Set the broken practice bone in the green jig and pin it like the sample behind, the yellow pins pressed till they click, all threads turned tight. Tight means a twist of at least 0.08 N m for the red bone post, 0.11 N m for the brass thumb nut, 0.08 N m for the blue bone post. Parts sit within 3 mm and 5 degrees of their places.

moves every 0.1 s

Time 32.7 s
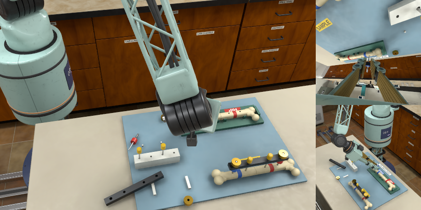C546 R538673409523571567405501532017e469519404

R500501500
R500503500
R500504500
R500505500
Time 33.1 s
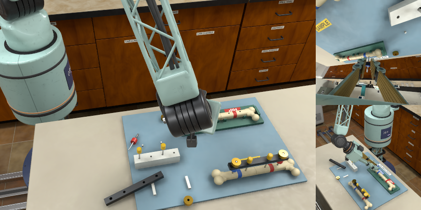C546 R538674409523571567405500532017e470520404

R500505500
R500505500
R500505500
R500505500
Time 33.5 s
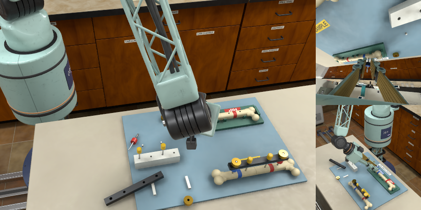C546 R538676409523570567405500532017e470521403

R500503500
R500500500
hold
hold
hold
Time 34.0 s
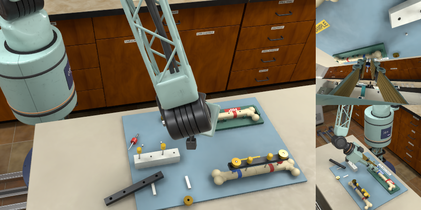C546 R538676409523571567405500532017e470521403

hold
hold
R500500500500500500512
hold
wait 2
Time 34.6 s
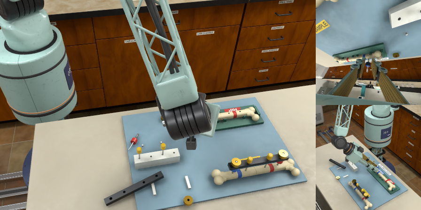C546 R538676409523571567405501532030e470521403

hold
R500500500498500501500
R501499501495500502500
R501498502491500503500
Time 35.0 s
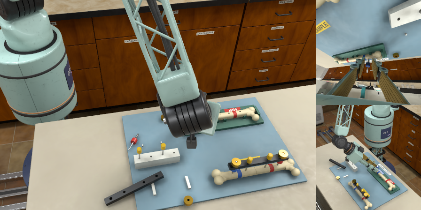C546 R538676409522573565405500532030e470520405

R501498503486500504500
R501498504483500506500
R501497504481499507500
R501497504480499507500
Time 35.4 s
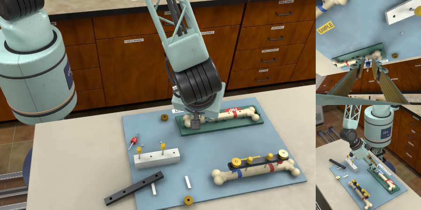C546 R538676411516586548405500532030e471509418

R501497505480500507500
R502497505480500507500
R502497504481499507500
R502497504481499507500
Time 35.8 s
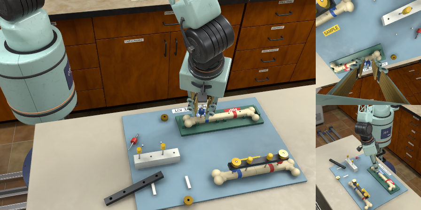C546 R539675413508597523405500532030e472500435

R502498505482500507500
R502499505485500505500
R502499503489500504500
R500500501494500502500
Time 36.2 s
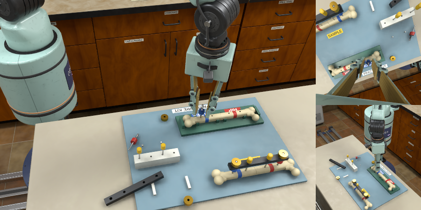C546 R539674414501600503405500532030e475496447

R501500500497500501500
hold
R500500501500500500480
hold
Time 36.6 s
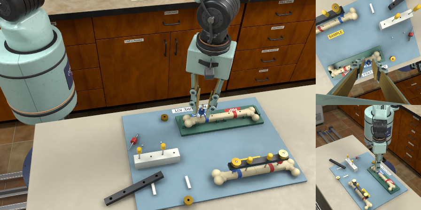C546 R540674414500600500405500532030e475496448

hold
hold
hold
hold
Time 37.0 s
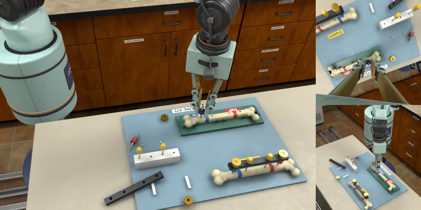C546 R540674414500600500405500532018e475496448

hold
R500500499500512500500
R500500499500529500500
R500500500500538500500
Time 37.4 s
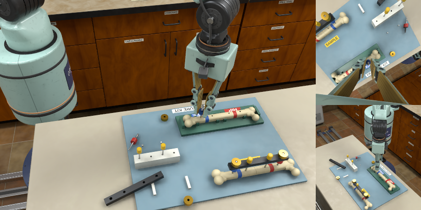C546 R540674414500600501418500557018e475496448

R500500500500541500500
R500500500500541500500
R500500500500541500500
R500500500500541500500
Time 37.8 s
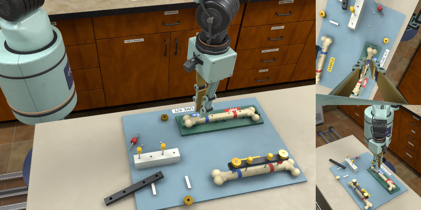C546 R540674414500600500465500594018e475496448

R500500500500541500500
R500500500500541500500
R500500500500541500500
R500500500500541500500
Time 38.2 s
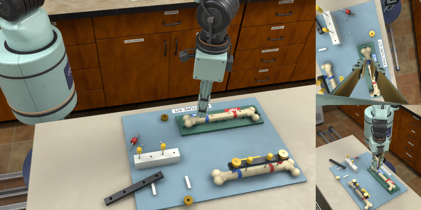C546 R540674414500600500526500597018e475496448

R500500500501541500500
R500500500501541500500
R500500500500541500500
R500500500500541500500
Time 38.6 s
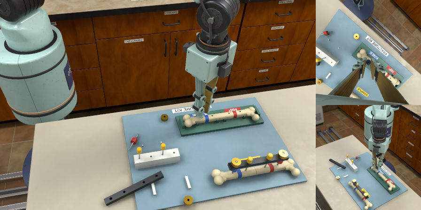C546 R540674414500600500577500564018e475496448

R500500500500541500500
R500500500500541500500
R500500500500541500500
R500500500500541500500
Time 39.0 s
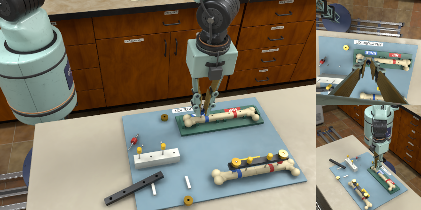C546 R540674414500600500600500507018e475496448

R500500500500541500500
R500500500500542500500
R500500500500542500500
R500500500500541500500
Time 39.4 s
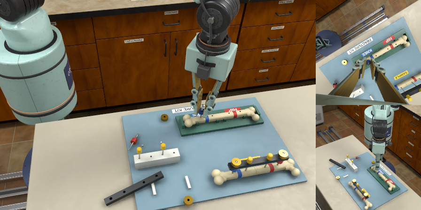C546 R539674414500600500585500448018e475496448

R501500500500541500500
R501500500499541500500
R500500500499541500500
R500500500500541500500
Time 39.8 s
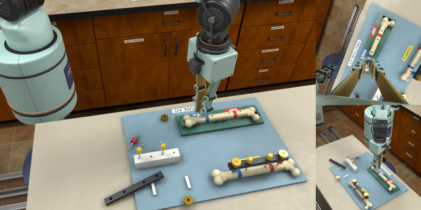C546 R540674414500600500539500408018e475496448

R500500500500541499500
R500500500500541500500
R500500500500540500510
R500501499500529500508
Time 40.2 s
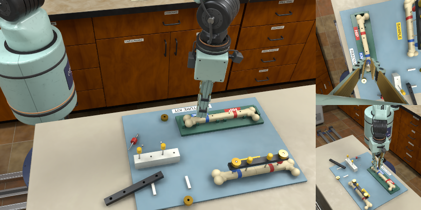C546 R540674414500600500481500402018e475496448

R500500499
hold
hold
hold
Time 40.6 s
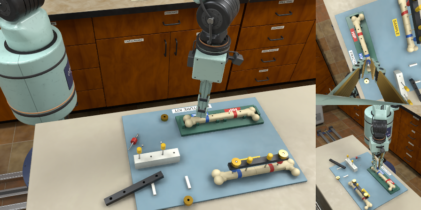C546 R540674414500600500476500403022e475496448

hold
R500500501500500500500
hold
R500500500500488500500
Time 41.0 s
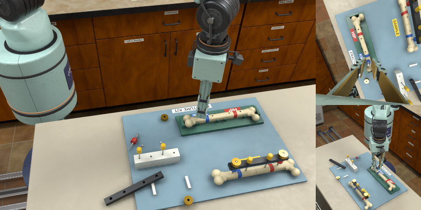C546 R540674414500600500478500403026e475496448

R500500500500471500500
R500500500500461500500
R500500500500458500500
R500500500500459500500
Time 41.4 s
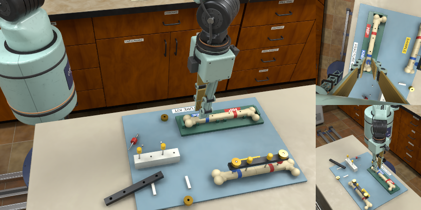C546 R540674414500600500527500404026e475496448

R500500500500459500500
R500500500500459500500
R500500500500459500500
R500500500500459500500
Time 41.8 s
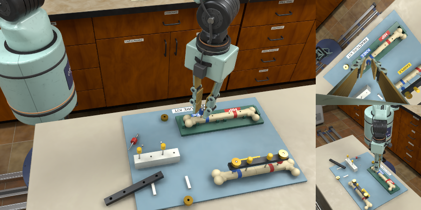C546 R540674414500600500582500443026e475496448

R500500500500459500500
R500500500500459500500
R500500500500459500500
R500500500500459500500
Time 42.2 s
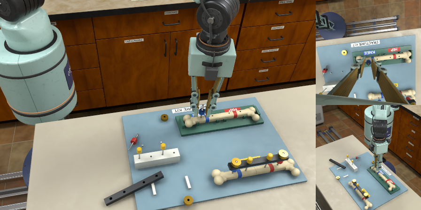C546 R540674414500600500600500501026e475496448

R500500500500459500500
R500500500500459500500
R500500500500459500500
R500500500500459500500
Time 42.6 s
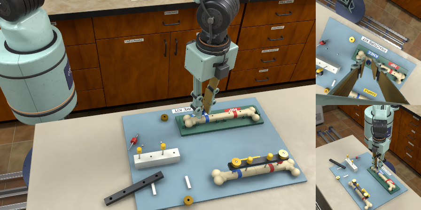C546 R540674414500600500581500559026e475496448

R500500500500459500500
R500500500500459500500
R500500500500459500500
R500500500500459500500
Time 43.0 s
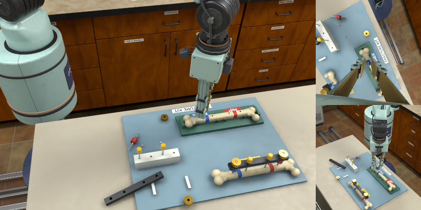C546 R540674414500600500531500595026e475496448

R500500500500459500500
R500500500500459500500
R500500500500459500500
R500500500500459500500
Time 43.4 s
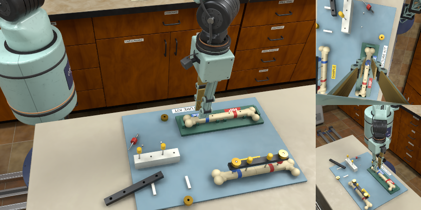C546 R540674414500600500471500596026e475496448

R500500500500459500500
R500500500500459500500
R500500500500459500500
R500500500500459500500
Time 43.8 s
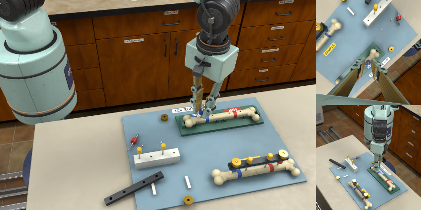C546 R540674414500600500421500561026e475496448

R500500500500459500500
R500500500500459500500
R500500500500459500500
R500500500500459500500
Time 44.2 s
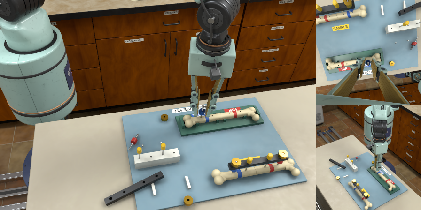C546 R540674414500600500401500511026e475496448

R500500500500459500500
R500500500500459500500
R500500500500459500500
R500500500500459500500
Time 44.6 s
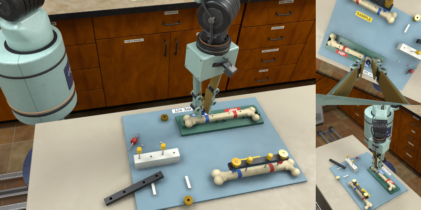C546 R540674414500600500412500452026e475496448

R500500500500464500500
R500500500500479500500
hold
hold
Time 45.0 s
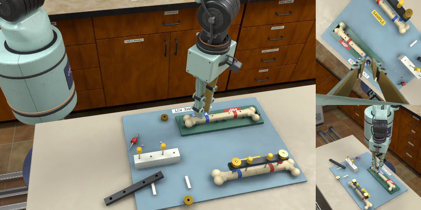C546 R540674414500600500434500425026e475496448

R500500499500501500483
hold
hold
hold
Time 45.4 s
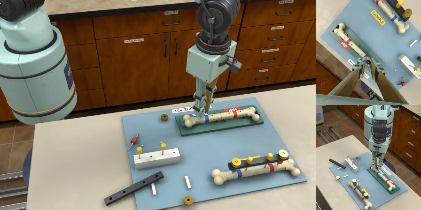C546 R540674414500600500433500425018e475496448

hold
hold
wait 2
R500500501500517500500
R500500501500534500500
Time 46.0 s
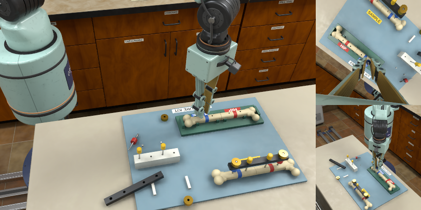C546 R540674414500600500427499432017e475496448

R500500500500541500500
R500501500500541499500
R500501500500541499500
R500500500500541500500
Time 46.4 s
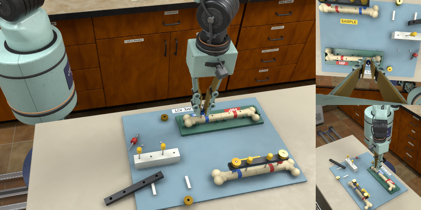C546 R540674414500600499401500487017e475496448

R500500500501541500500
R500501500501541500500
R500501500500541499500
R500501500500541500500
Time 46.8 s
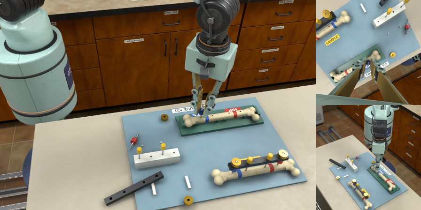C546 R540674414500600500416500553017e475496448

R500500500500541500500
R500500499500541500500
R500500500500541500500
R500500500500541500500
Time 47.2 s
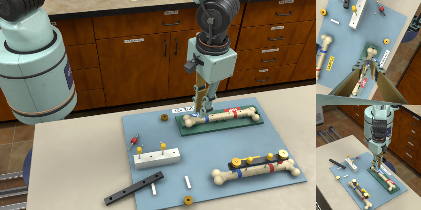C546 R540674414500600500462500593017e475496448

R500500500500541500500
R500500500500541500500
R500500500500541500500
R501500500500541500500
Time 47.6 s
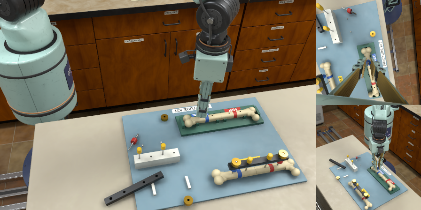C546 R539674414500600500523500597017e475496448

R500500500500541500500
R500500500500541500500
R500500500500541500500
R500500500500541500500
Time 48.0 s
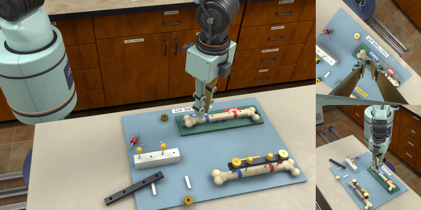C546 R540674414500600500575500566017e475496448

R500500500500541500500
R500500500500540500500
R500500500500541500500
R500500500500541500500
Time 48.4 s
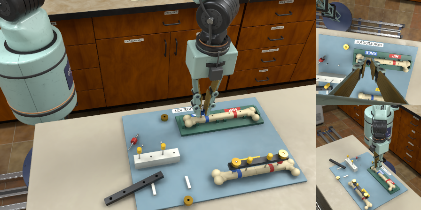C546 R540674414500600500599500511017e475496448

R500500499500541500500
R500500499500541500500
R500500500500541500500
R500500500499541500500
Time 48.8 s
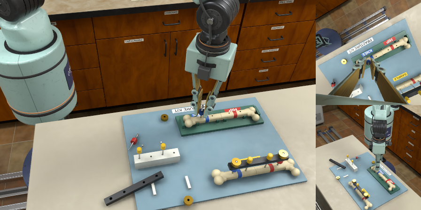C546 R540674414500600501591500458017e475497448

R500500500499541500500
R500500500500541500500
R500500499501541500500
R500500499500541500500
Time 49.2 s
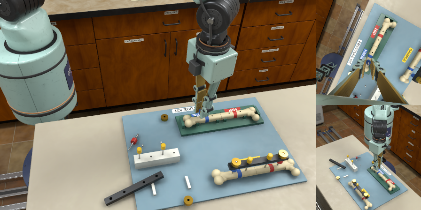C546 R540674414500600500550500413017e475497448

R500500500500541500500
R500500500499541500500
R500500500500541500500
R500500500500531500510
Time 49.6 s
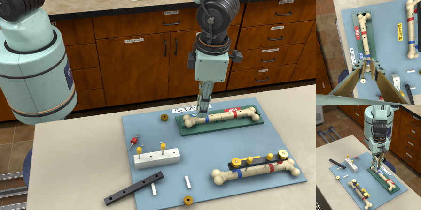C546 R540674414500600500491500400017e475497448

R500500500500515500509
R500500500
R500500500500500500500
R500500500500491500500
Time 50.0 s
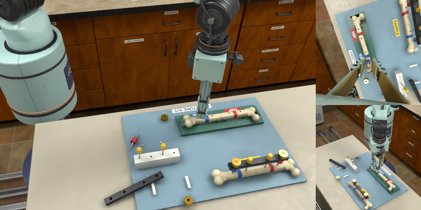C546 R540674414500600500478500402027e476497448

R500500500500474500500
R500500500500462500500
R500500500500459500500
R500500500500459500500
